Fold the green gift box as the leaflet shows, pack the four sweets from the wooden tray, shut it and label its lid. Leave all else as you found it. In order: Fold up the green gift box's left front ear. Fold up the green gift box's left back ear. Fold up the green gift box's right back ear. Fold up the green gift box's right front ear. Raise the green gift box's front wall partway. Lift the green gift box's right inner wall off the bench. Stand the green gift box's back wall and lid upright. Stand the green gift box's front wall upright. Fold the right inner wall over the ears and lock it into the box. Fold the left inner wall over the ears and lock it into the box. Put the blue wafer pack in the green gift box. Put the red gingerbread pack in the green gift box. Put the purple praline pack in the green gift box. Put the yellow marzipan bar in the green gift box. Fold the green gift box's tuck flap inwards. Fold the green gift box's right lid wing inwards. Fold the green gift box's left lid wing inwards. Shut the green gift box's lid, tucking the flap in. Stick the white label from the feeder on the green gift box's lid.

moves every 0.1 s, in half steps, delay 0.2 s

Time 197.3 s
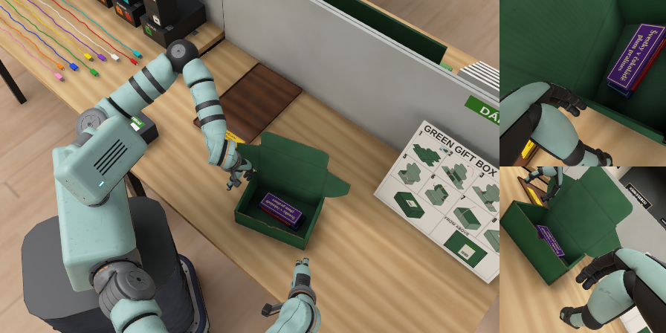C559 R531798344505597525521474594036t513515604i517563605m504564605e472753262 L485808424476595480428469438063t512499605i518424605m504424605e446732484

L431504579498502504500
L454506593505496496500
L477508602512490490500
L495510605517484486500
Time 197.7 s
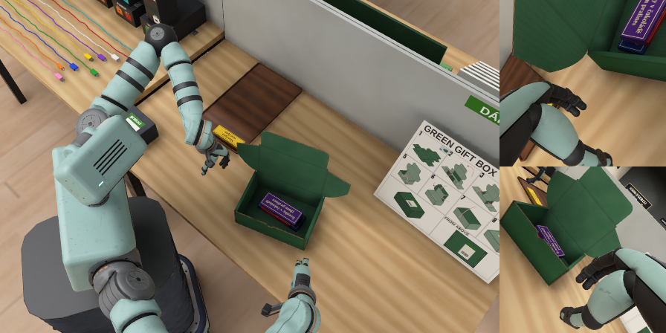C559 R531798344505597525521474594036t513515604i517563605m504564605e472754262 L469808437471593478427464442063t512499605i518424605m504424605e433733496

L507512600520482483500
L515516593521482482500
L527522574520480480500
L537532555520480480500
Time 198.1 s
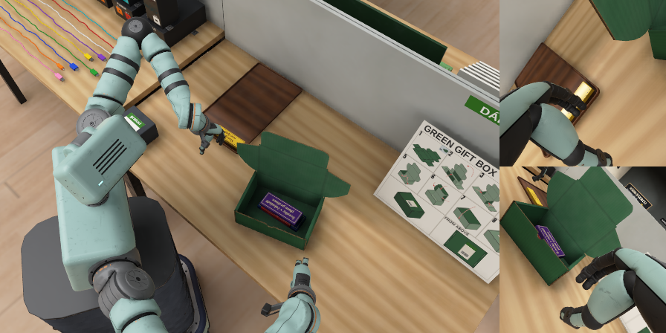C559 R530798345505597525521474594036t513515604i517563605m504564605e472754262 L468811459483598485431478431063t512499605i518424605m504424605e416736505

L539544548518486484500
L532554552512490490500
L523558554
L516556552
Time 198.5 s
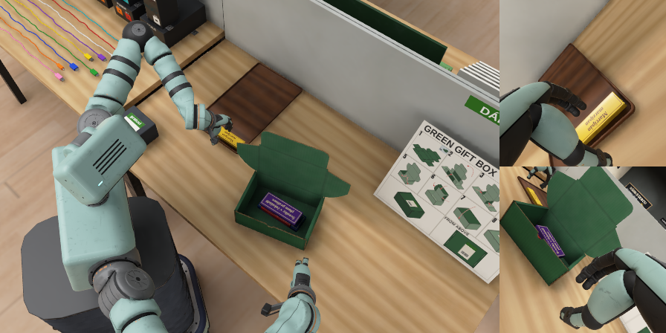C559 R531798344505597525521474594036t513515604i517563605m504564605e472754262 L475818473497600498439496421063t512499605i518424605m504424605e417741506

L508534533
hold
L497500500
L499498498502500499500
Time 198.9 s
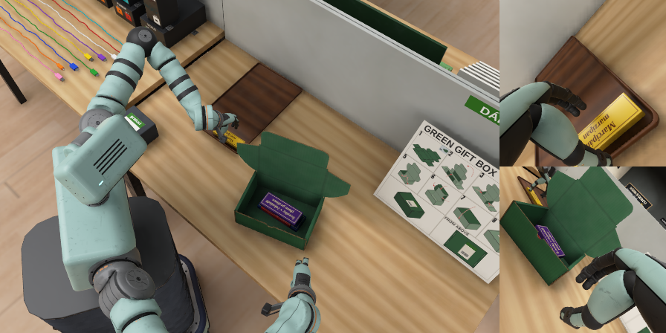C559 R531798345505597525521474594036t513515604i517563605m504564605e472754262 L480829483499600500441499420063t512499605i518424605m504424605e417747507

hold
L497500500t500497500i500503500m500503500
L497512500500504500500t500492500i500508500m500509500
L497522500499506498500t500488500i500512500m500512500
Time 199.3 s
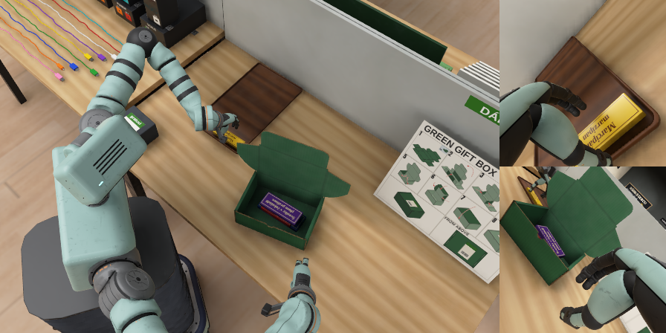C559 R531798344505597525521474594036t513515604i517563605m504564605e472754262 L480830483500600501441500420063t512499605i518424605m504424605e417748507

L499522498t500488500i500512500m500512500
L497516500t500489500i500512500m500512500
Lt501489500i500505500m500505500
Li500505500m500505500
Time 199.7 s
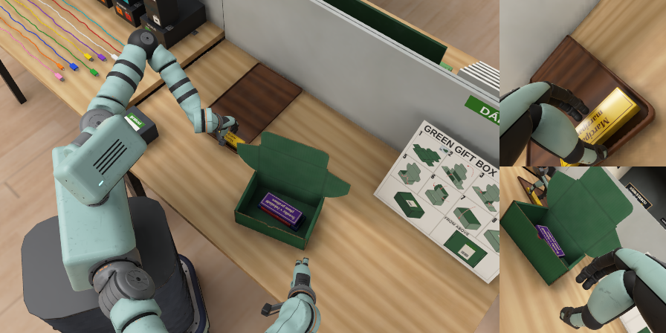C559 R530798344505597525521474594036t513515604i517563605m504564605e472753262 L480833483500600500438500421040t511489604i518436605m504436605e418750507

L500510506t501498500m500501500
Lt502494499i500506499m500502499
Lt502488498i500507498m500503499
Lm500503499
